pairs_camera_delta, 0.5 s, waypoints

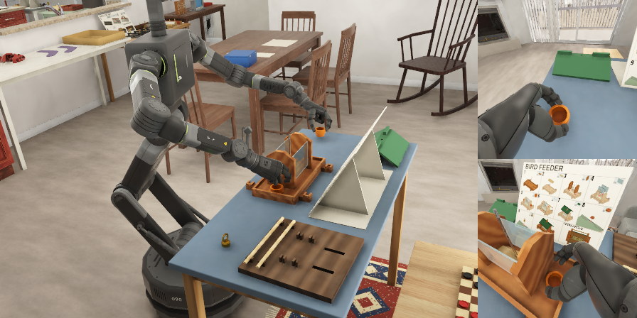R 134 65 1611, 25 51 82, 94 7 -33, 55, tips 15 12 125, 24 81 125, 6 82 126, -10 40 66, -21 39 59. L 371 -138 2033, 8 99 -11, -100 8 0, 40, tips 15 -18 125, 24 -72 125, 6 -74 125, -10 -42 56, -22 -42 51. Base. Camera 860, -8 -89 -44

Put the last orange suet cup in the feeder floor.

R: position x=+0 y=+0 z=+0 grip=+1 thumb thumb_x=+0 thumb_y=+0 thumb_z=+0 index index_x=+0 index_y=+0 index_z=+0 middle middle_x=+0 middle_y=+0 middle_z=+0 ring ring_x=+0 ring_y=+0 ring_z=+0 little little_x=+0 little_y=+0 little_z=+0 | L: position x=-56 y=+32 z=-102 rotation rx=+0.7 ry=+9.3 rz=+4.7 grip=-15 thumb thumb_x=+1 thumb_y=-18 thumb_z=-3 index index_x=-2 index_y=+8 index_z=-1 middle middle_x=+1 middle_y=+9 middle_z=-2 ring ring_x=-1 ring_y=-1 ring_z=+0 little little_x=+0 little_y=+0 little_z=+0 | base forward=+0 left=+0 turn_left=+0.0
